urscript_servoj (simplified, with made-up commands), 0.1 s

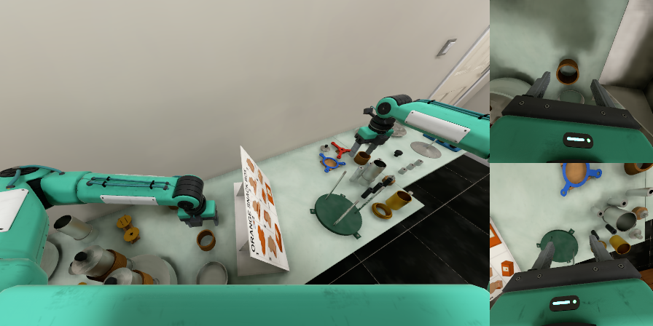R joints 94 61 -102 80 94 -82 7, 639 -494 241, -1 1 -100, 19 -98 -1, 71. L joints 71 45 -97 132 66 -84 93, 380 149 135, 0 0 -100, 6 -100 0, 83. Torso joints 710. Base. Head 0 47. Camera 135 -1 720, 68 0 -73, 0 -100 0
right: servoj([1.6422, 1.0617, -1.7763, 1.3885, 1.6375, -1.4396, 0.1309])
right: rq_move(90)
left: servoj([1.2424, 0.7822, -1.6987, 2.2998, 1.1476, -1.4607, 1.6148])
left: rq_move(64)
set_torso([0.710])
set_base([0.000, 0.000, 0.0000])
set_head([-0.0012, 0.8194])

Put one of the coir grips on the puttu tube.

right: servoj([1.6034, 1.0678, -1.7580, 1.2589, 1.6364, -1.4265, 0.0317])
left: servoj([1.1874, 0.7864, -1.7336, 2.3226, 1.0671, -1.4469, 1.6482])
set_base([0.000, 0.000, -0.0003])
